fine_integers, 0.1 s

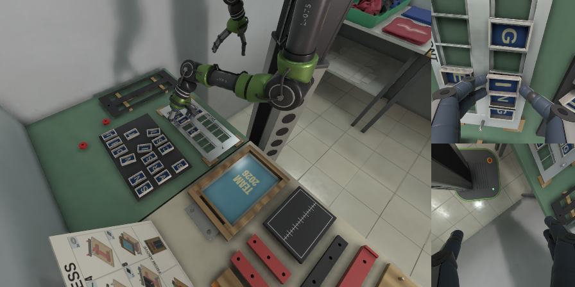R 80 -222 1037, 22 0 -98, 98 0 22, 126, tips 0 -75 146, 12 74 147, -12 74 147. L 339 27 879, 0 -12 -99, 87 49 -6, 49, tips 0 33 145, 12 -33 147, -12 -33 147. Base. Camera 336 647 1534, -14 -57 -81, -98 19 4
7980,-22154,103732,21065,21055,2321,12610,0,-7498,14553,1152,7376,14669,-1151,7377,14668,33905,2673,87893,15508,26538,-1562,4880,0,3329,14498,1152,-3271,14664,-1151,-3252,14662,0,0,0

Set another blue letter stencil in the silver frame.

7989,-22161,103728,21063,21054,2320,12610,0,-7483,14560,1151,7360,14675,-1151,7360,14675,34113,3023,87749,15500,26652,-1326,3436,0,2121,14264,1152,-2109,14471,-1152,-2085,14465,-4,4,-4
